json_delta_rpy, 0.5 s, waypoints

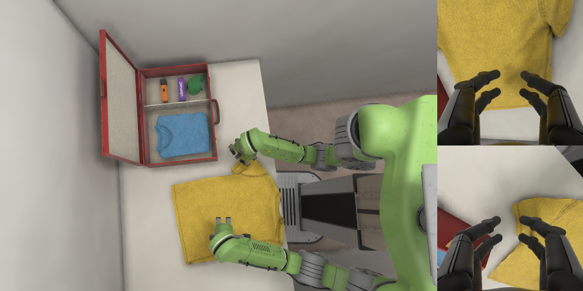R 357 -229 74, 9 1 -100, -69 72 -5, 30, tips 19 -23 147, 18 23 146, -18 23 146, -18 -23 147. L 431 82 128, 1 -8 -100, -2 100 -8, 33, tips 18 25 147, 18 -25 147, -18 -25 147, -18 26 147. Base. Camera 444 -34 1257, 1 -19 -98, -100 -1 -1

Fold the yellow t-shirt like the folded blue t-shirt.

{"right": {"position": {"x": -7.7, "y": 14.0, "z": -11.2}, "rotation": {"roll": -0.4, "pitch": 3.0, "yaw": 4.5}, "grip": 0.23, "thumb": {"thumb_x": 0.0, "thumb_y": 0.8, "thumb_z": 0.0}, "index": {"index_x": 0.0, "index_y": -1.0, "index_z": 0.0}, "middle": {"middle_x": 0.0, "middle_y": -0.5, "middle_z": 0.0}, "ring": {"ring_x": 0.0, "ring_y": 0.5, "ring_z": 0.0}}, "left": {"position": {"x": 89.8, "y": -75.6, "z": -23.4}, "rotation": {"roll": 1.7, "pitch": -1.9, "yaw": 5.3}, "grip": 0.24, "thumb": {"thumb_x": 0.0, "thumb_y": -3.3, "thumb_z": 0.0}, "index": {"index_x": 0.0, "index_y": 2.5, "index_z": 0.0}, "middle": {"middle_x": 0.0, "middle_y": 1.7, "middle_z": 0.0}, "ring": {"ring_x": 0.0, "ring_y": -3.1, "ring_z": -0.1}}, "base": {"forward": -0.2, "left": 0.0, "turn_left": 0.0}}
